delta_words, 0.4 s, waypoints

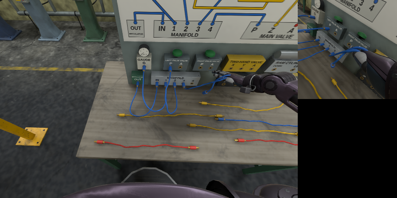R 316 462 364, -25 97 6, -20 -11 97, 23, tips 43 89 62, 23 120 81, 4 129 86, -15 122 82, -34 103 71. Base. Head 2 56. Camera 1445, 0 83 56, 100 0 0

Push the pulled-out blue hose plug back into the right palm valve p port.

R left 4 up 11 near 6 tipnear 5 ccw 14 tipleft 9 close 1t499501500i500500499m500500500r500499500l499499501 B500500500
